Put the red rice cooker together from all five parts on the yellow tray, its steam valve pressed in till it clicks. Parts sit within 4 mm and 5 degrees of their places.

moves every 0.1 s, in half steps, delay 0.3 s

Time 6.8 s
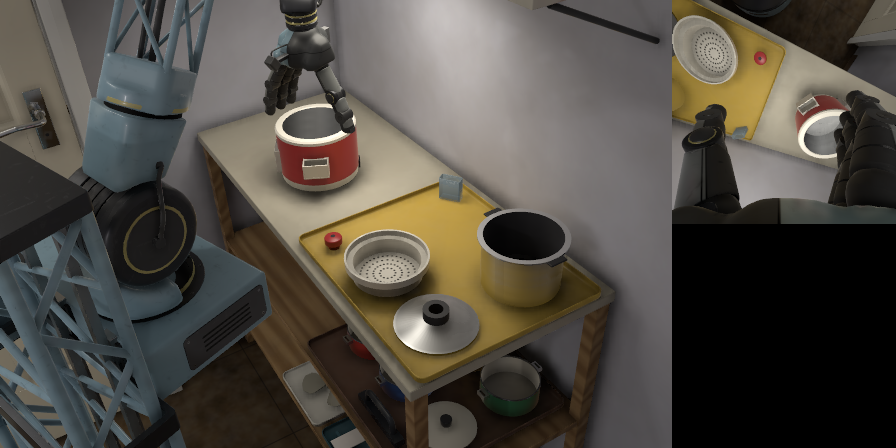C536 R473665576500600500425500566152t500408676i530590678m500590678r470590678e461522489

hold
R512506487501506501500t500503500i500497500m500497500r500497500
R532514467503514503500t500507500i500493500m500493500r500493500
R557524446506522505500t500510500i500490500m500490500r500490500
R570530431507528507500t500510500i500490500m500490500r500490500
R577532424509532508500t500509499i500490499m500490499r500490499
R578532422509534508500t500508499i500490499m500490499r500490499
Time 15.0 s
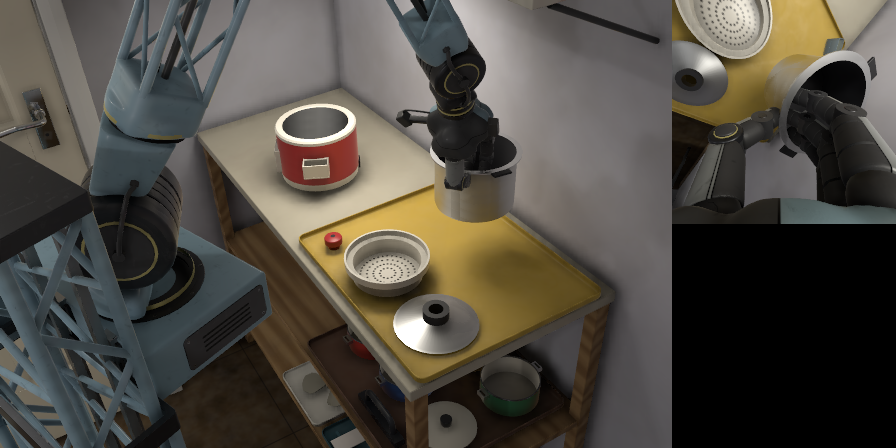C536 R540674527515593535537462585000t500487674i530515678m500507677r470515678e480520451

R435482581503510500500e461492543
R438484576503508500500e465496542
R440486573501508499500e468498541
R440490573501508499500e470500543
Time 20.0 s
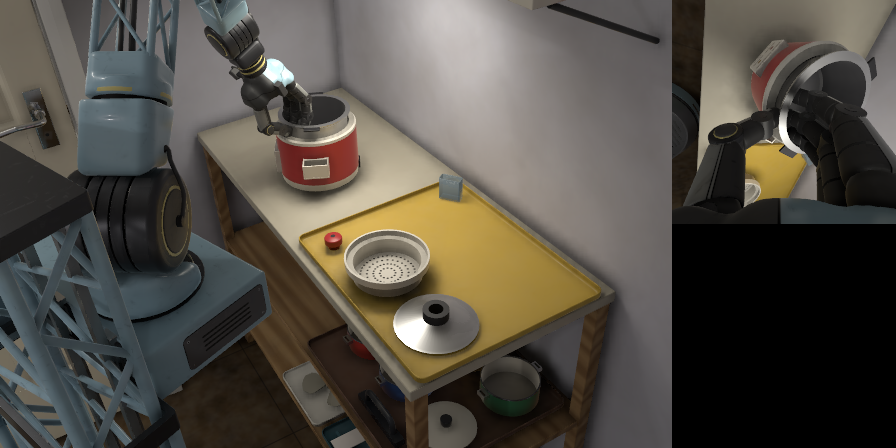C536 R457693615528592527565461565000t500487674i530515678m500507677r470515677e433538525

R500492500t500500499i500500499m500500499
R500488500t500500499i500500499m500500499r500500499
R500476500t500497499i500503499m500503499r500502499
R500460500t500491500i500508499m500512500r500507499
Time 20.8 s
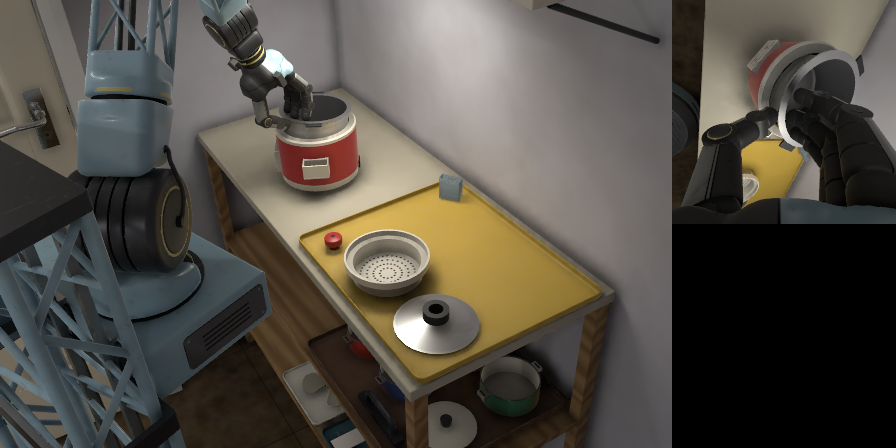C536 R457686615529592528565460565015t500478675i530522677m500516677r470522677e434536522

R500476500i500501501m500502501r500501501
R499490501t500501500i500499500
R500498500i500499500r500499500
hold
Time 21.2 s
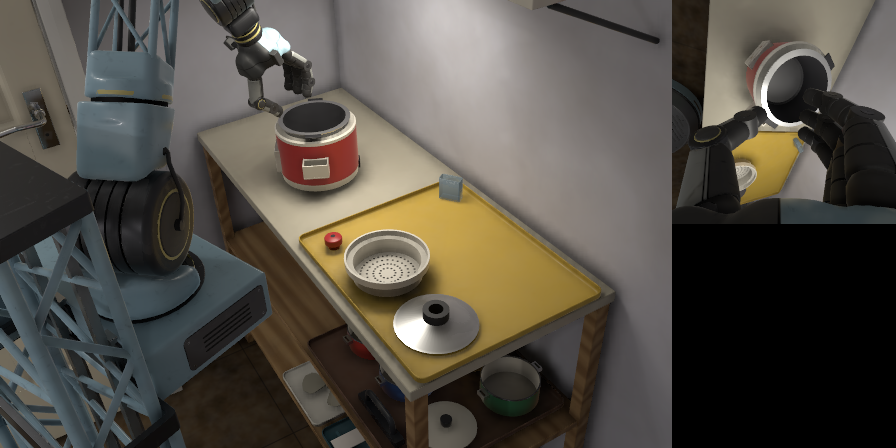C536 R457675615529592528565460565045t500464676i530533678m500533678r470533678e437530514

hold
R510502480500510500500t500502500i500498500m500498500r500498500
R520504459500522500500t500505499i500497499m500496499r500497499
R528508442501530499500t500501500i500499500m500498500r500499500
R532512435503536497500t500504500i500498500m500498500r500498500
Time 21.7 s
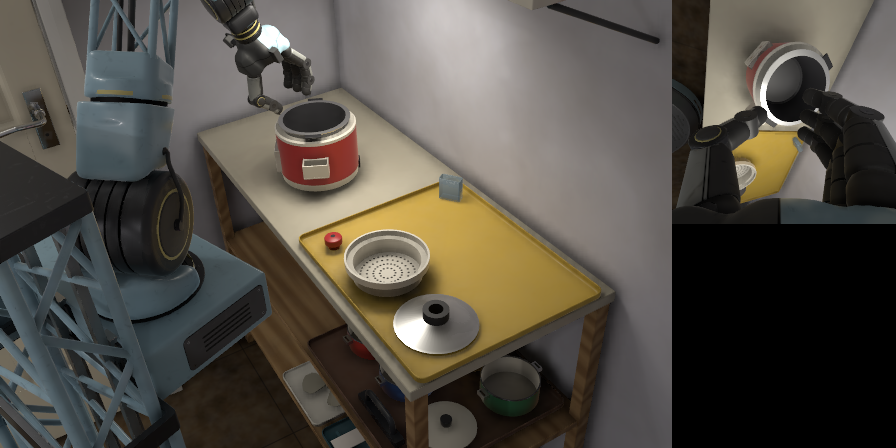C536 R457674615529592528565460565044t500465675i530533678m500533678r470532678e437530514

R535518432503538497500t500511497i500494499m500494499r500494499
R536522430501538496500t500502500i500499500m500499500r500499500
R537526431500538497500t500497501i500501500m500502500r500501500
R535528432500538497500i500503501r500503501
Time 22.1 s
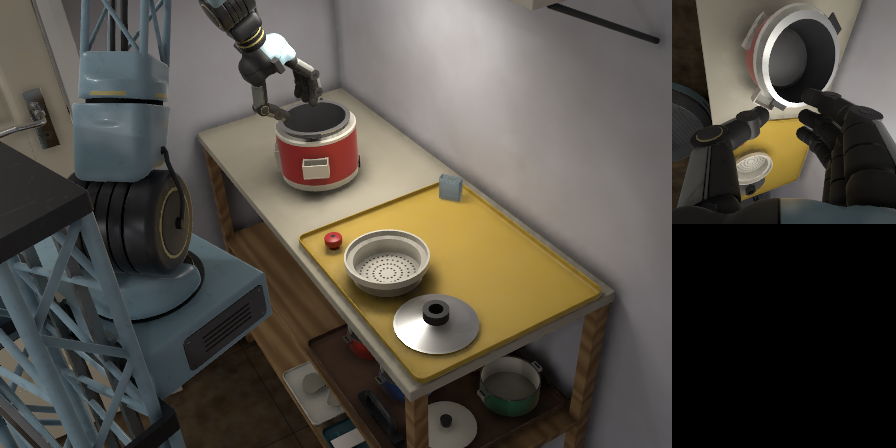C536 R462676604534591522576459550039t500468675i530531678m500530678r470531678e432528511

R533530433500538497500e489508512
R535532434498538496500e492510517
R535534434498538496500e493514520
R533534436501538496500e494516522
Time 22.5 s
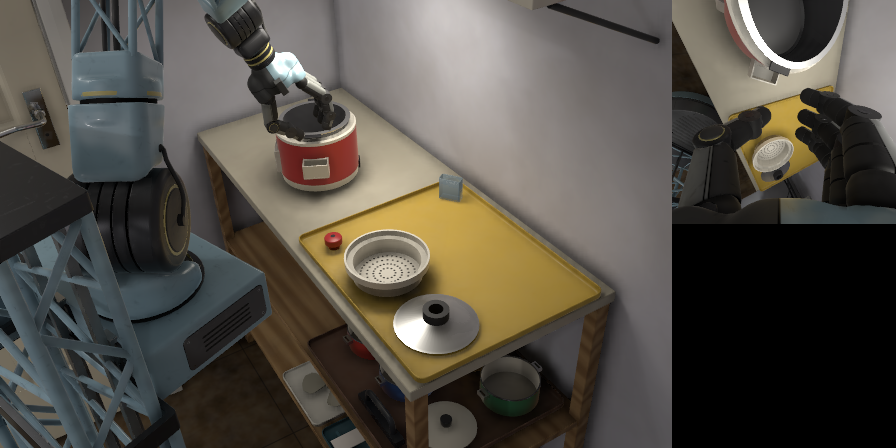C536 R470681589541590513587457526037t500469675i530530678m500530678r470529678e428527512

R535536434500538497500
R535538434498538496500
R535540437498538496500
R533540436498538496500
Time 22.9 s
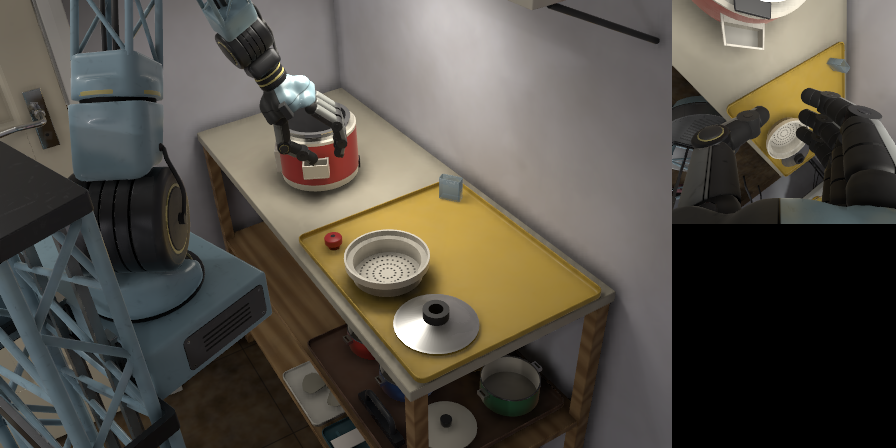C536 R477688575545589501589455501040t500468676i530530678m500531678r470530678e426530515

R535538434500538497500
R535540437500536497500
R528534447499532499500
R520528459499524499500
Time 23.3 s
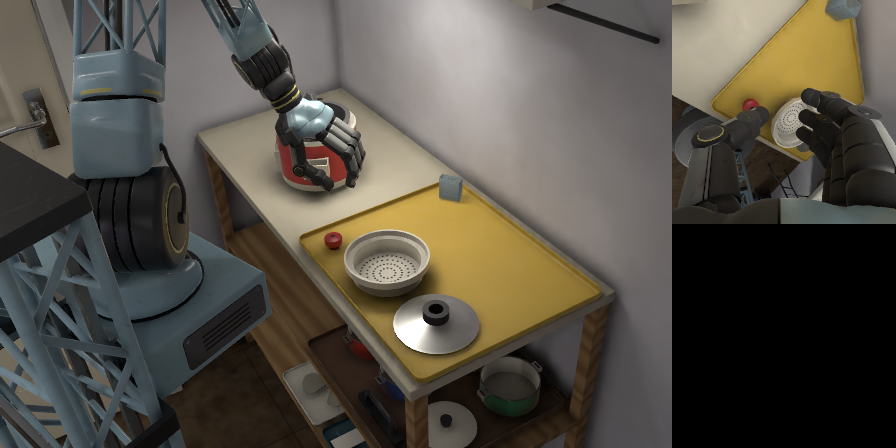C536 R485697561545588488585453476040t500468676i530530678m500531678r470530678e427535521

R513514477499514499500
R505504491
R500500500
hold
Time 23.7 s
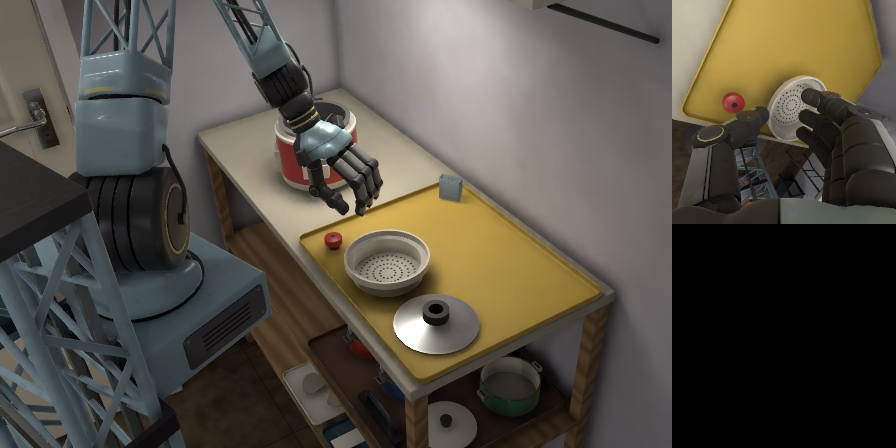C536 R491704549542588477576452457040t500468676i530530678m500531678r470530678e430540527

R500500500
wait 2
R492512488
R486526474
R478538464e483522522
R478546462499500499500e479530529
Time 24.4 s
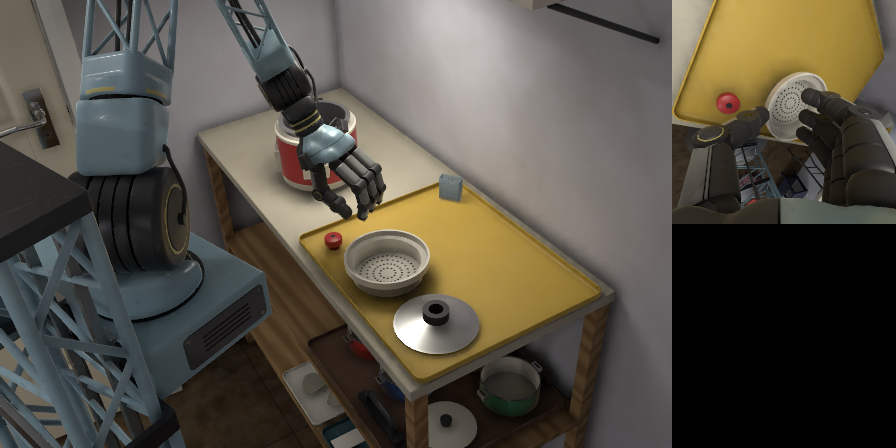C536 R492705548542587476575451456040t500468676i530530678m500531678r470530678e430541528

R484550470
R491548484
R495538493
R500528497
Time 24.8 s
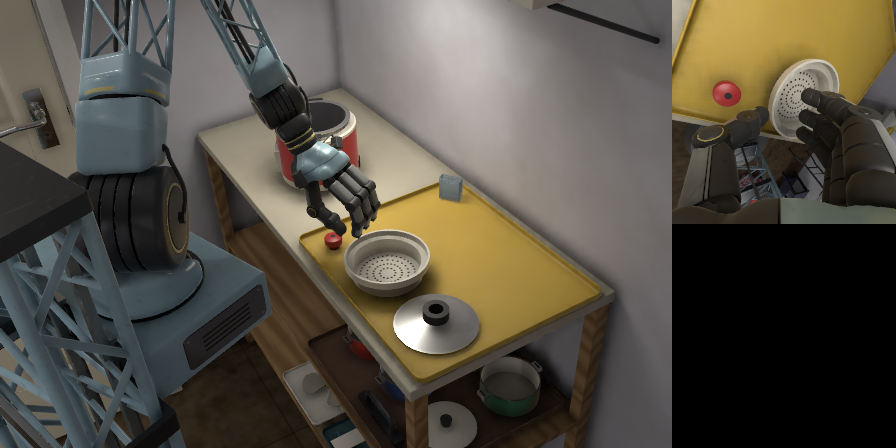C536 R488713541542587475575451456040t500468676i530530678m500531678r470530678e427545532

R501516499
hold
hold
hold
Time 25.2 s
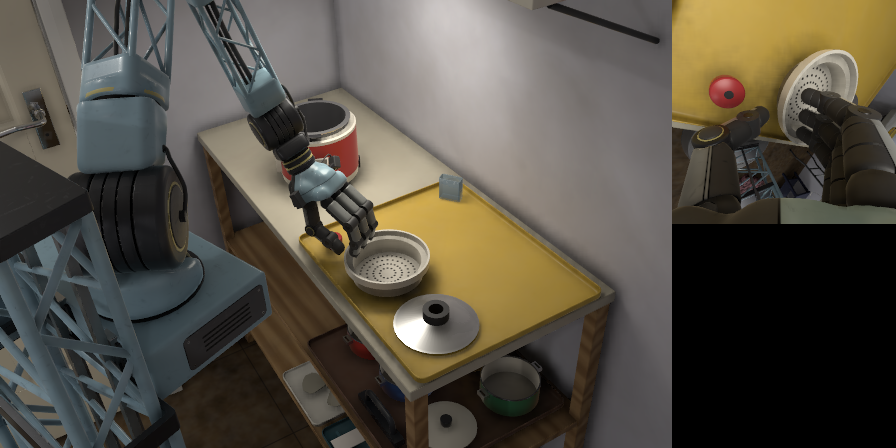C536 R487721539543587475575451456040t500468676i530530678m500531678r470530678e424552539

Rt500503500i500496500m500497500r500496500
Rt500505500i500495500m500496500r500495500
Ri500495500m500496500r500495500
Rt500505500i500495500m500496500r500495500
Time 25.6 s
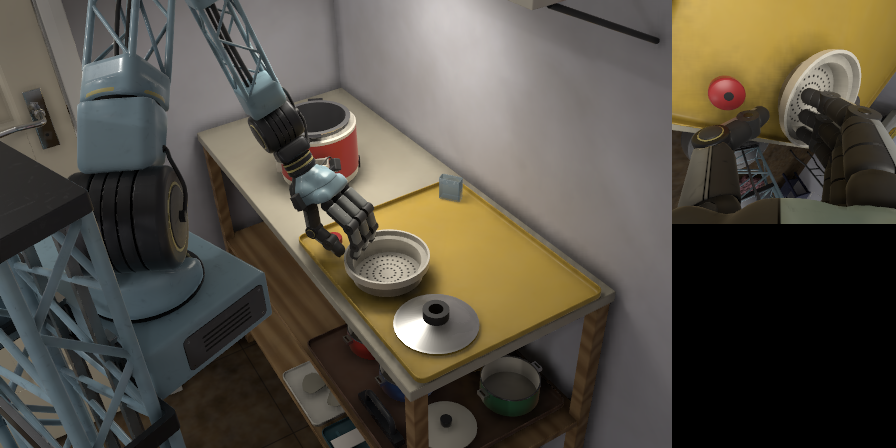C536 R487722539543587475575451456040t500468676i530530678m500531678r470530678e423553539

Rt500505500i500495500m500496500r500495500
Rt500505500i500495500m500496500r500495500
Rt500505500i500495500m500496500r500495500
Rt500505500i500495500m500496500r500495500
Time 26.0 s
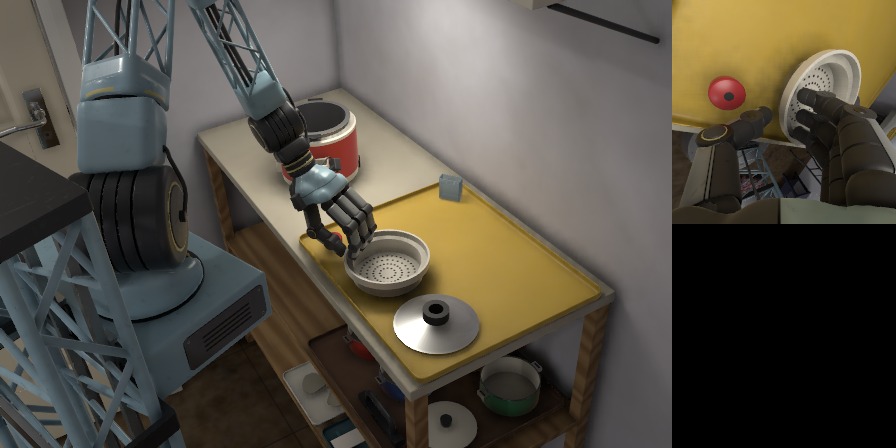C536 R487722539543587475575451456030t500473676i530524678m500526678r470524678e423553539

Rt500505500i500495500m500496500r500495500
Rt500505500i500495500m500496500r500495500
Rt500505500i500499500m500496500r500500499
Rt500505500m500496500
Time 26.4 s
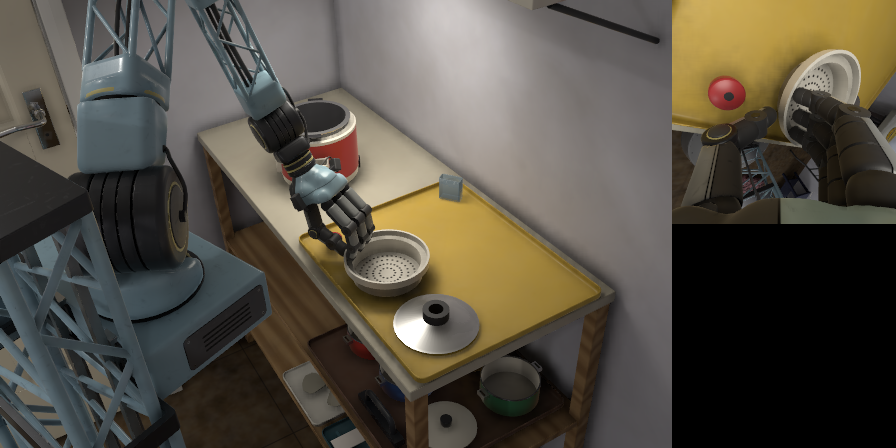C536 R487722539543587475575451456019t500479676i530519678m500521678r470519678e423553539

Rt500499500i500501499m500496500
Rm500496500
Rt500506498i500495499m500498500r500497500
Rt500520492i500489497m500493497r500491497
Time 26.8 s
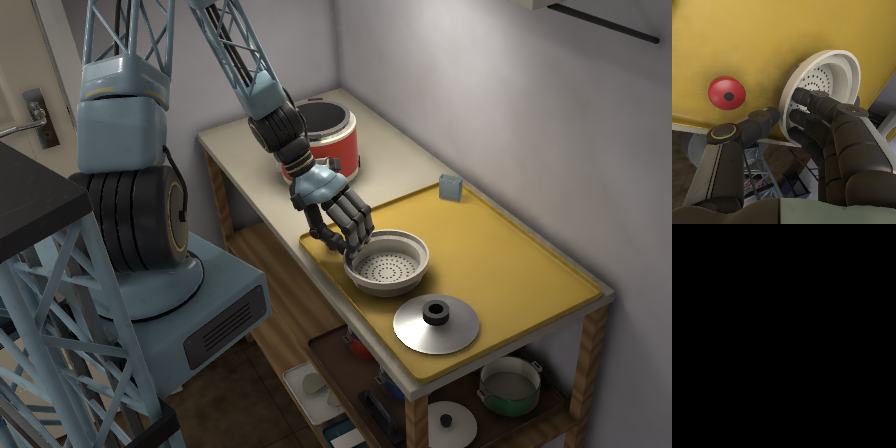C536 R487722539543587475575451456011t500483676i530518679m500517678r470519678e423553539

Rt500530485i500483494m500487494r500485494
Rt500531483i500481493m500486494r500482493
R499484504i500480492m500487494r500482493
R495460514t500528485
R491438525500502500500t500527485i500481492
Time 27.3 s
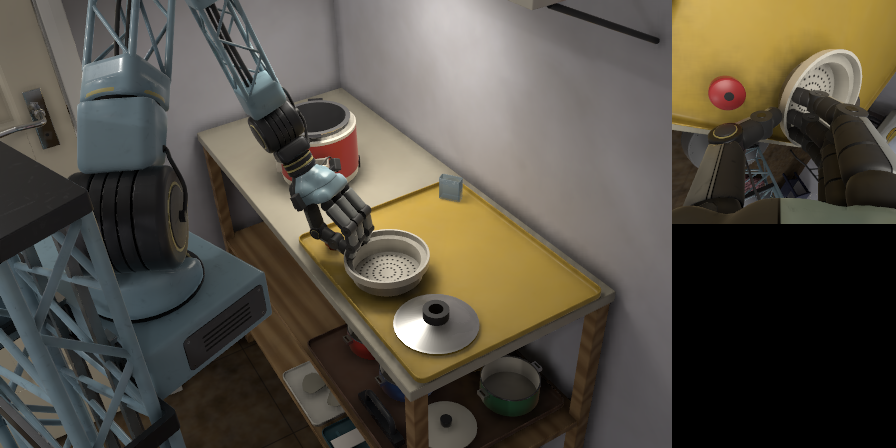C536 R487722539542587475575451456002t500486675i530517678m500512677r470518678e423553539

R489430536500504500500t500525486
R492444533e516460461
R495472517t500524487m500489495r500483493
hold
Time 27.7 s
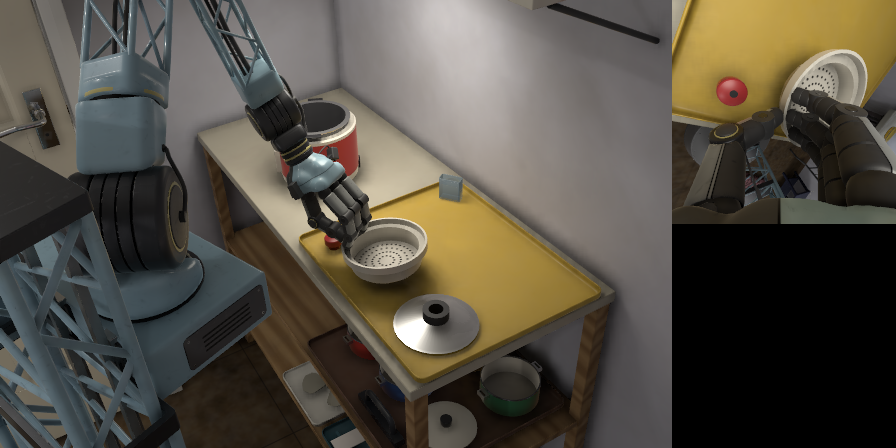C536 R486714542542587475575451456000t500488674i530516678m500511676r470517678e425547534

hold
hold
R493478523500502500500t500523488i500482493
R484454550500504500500
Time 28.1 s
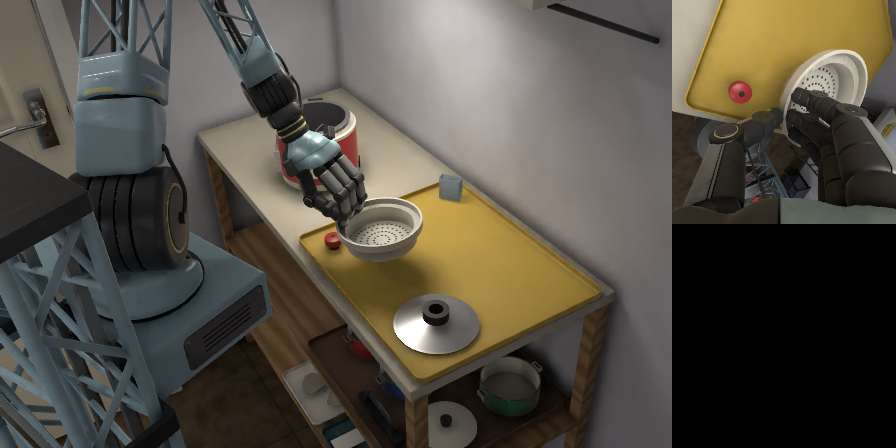C536 R484707546542587474575451455000t500488674i530516678m500511676r470517678e427541528

R480438570500506500500
R477436576500506500500
R475438585500506500500
R473442586500508500500
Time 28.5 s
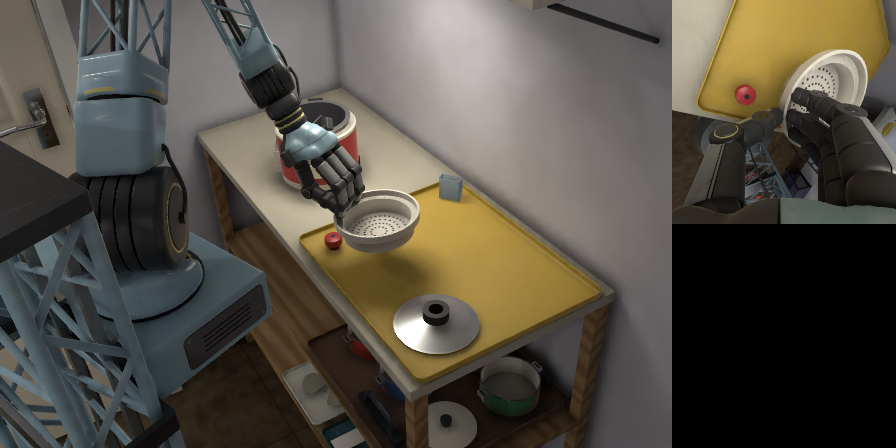C536 R483703551541587474574451454000t500488674i530516678m500511676r470517677e427539526

R474448589500508500500e502506507
R474454592500506500500
R471462595500506500500
R470468597500506500500
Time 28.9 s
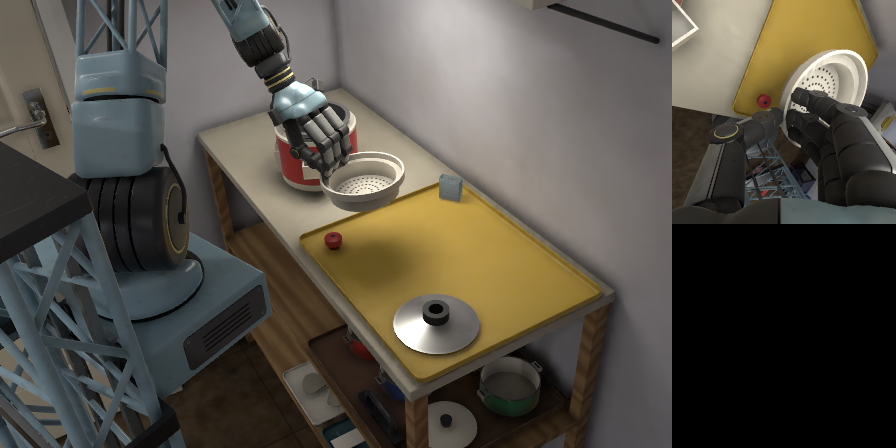C536 R477689569540587472572451450000t500488674i530516678m500511676r470517677e426536523

R470476599500508500500
R471482601500508500500t500522489m500490496
R470488602500506500500
R469490601503506500500
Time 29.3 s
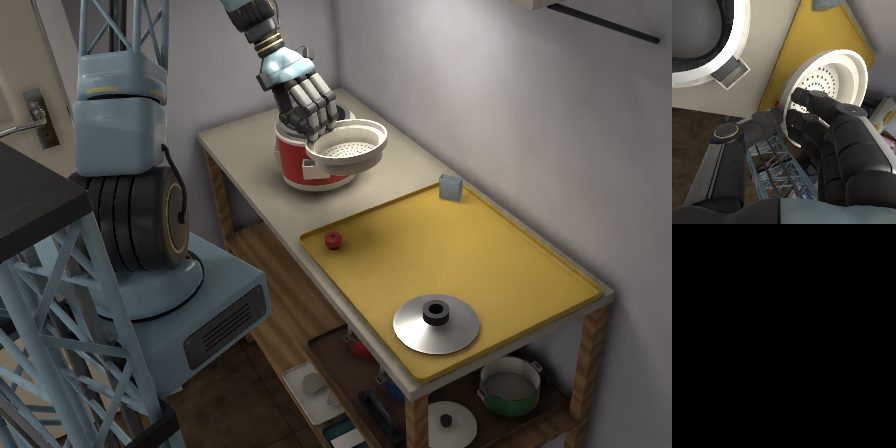C536 R471680589538587470569452446000t500488674i530516678m500511676r470517677e426541528

R470494602503506500500e500564551
R470498602500506500500
R471504601500506500500
R470508599501506499500
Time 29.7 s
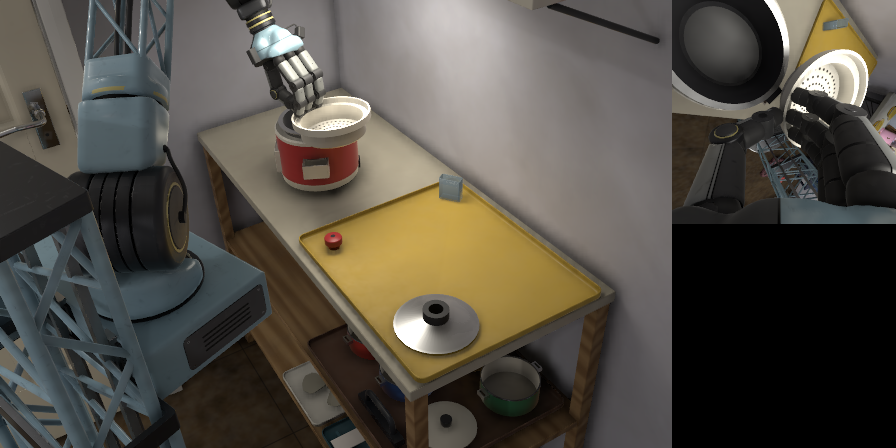C536 R464677611536588468566452443000t500488674i530516678m500511676r470517677e424552538

R472506591501506499500t500521490i500483493m500491496r500484493
R479508575503504500500
R488506543
R495500514
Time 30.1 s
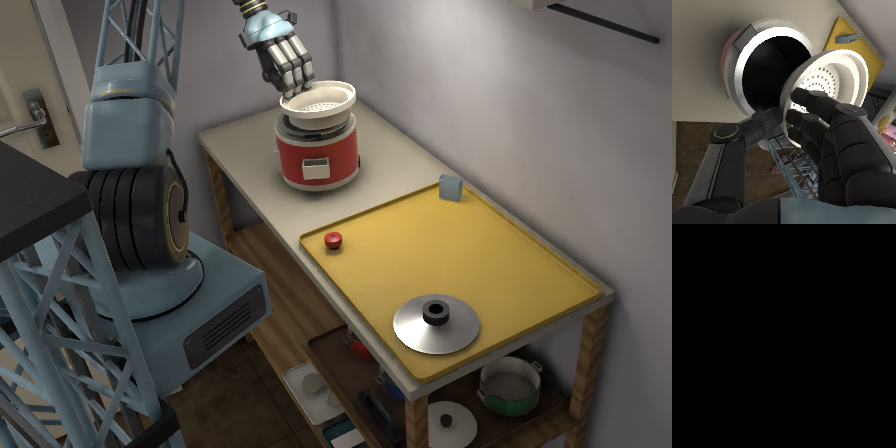C536 R458677632534588466563452439000t500488674i530516678m500511676r470517677e423570551

R500498500500500500500t500521490
Rt500520490
hold
R500498500
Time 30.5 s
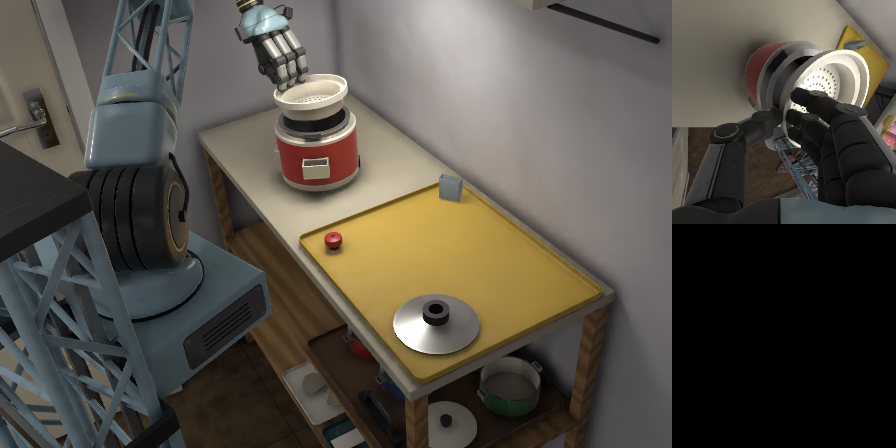C536 R455678643533588466562453438000t500487674i530516678m500511676r470517677e423583557

hold
hold
hold
hold
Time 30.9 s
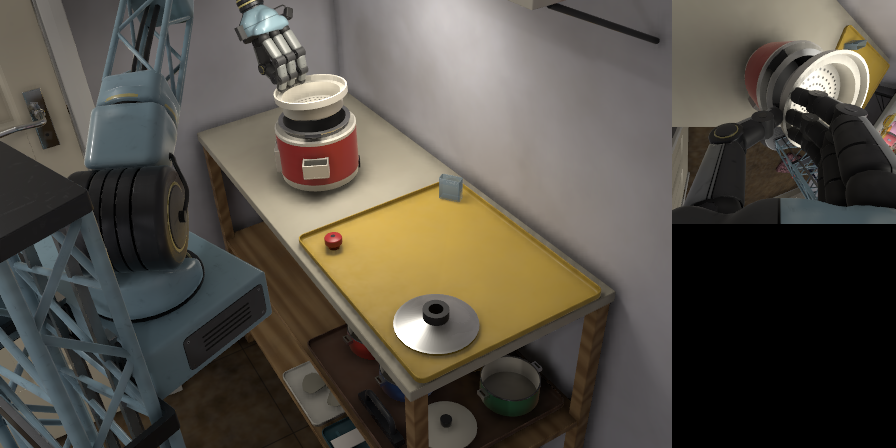C536 R455678643533588466562453438000t500487674i530516678m500511676r470517677e423583557

hold
R501500499503500503500
R503502497507500504500
R505502494509500505500
R504504496507500507500
R503512500506500505500
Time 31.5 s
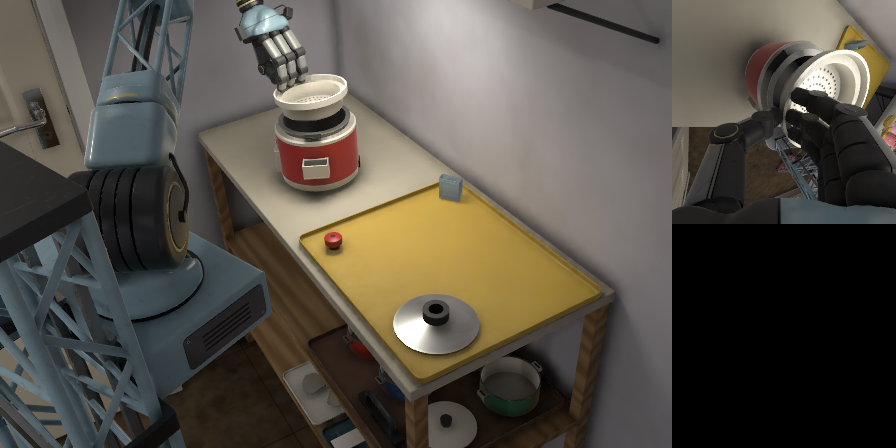C536 R454679643533589467563454437000t500487674i530516678m500511676r470517677e423582556

R501524499
R499540499
R500548500
R501542499
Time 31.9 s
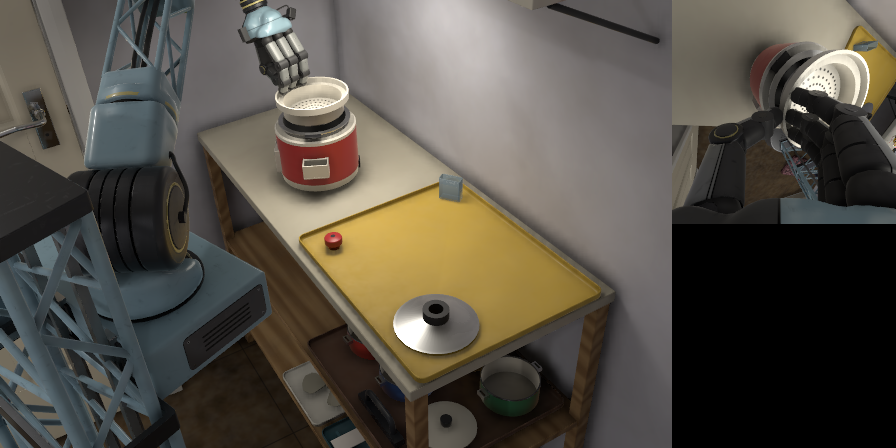C536 R455680643529592472564460435000t500487674i530516678m500511676r470517677e425577554

R501528499
hold
R500504500
hold
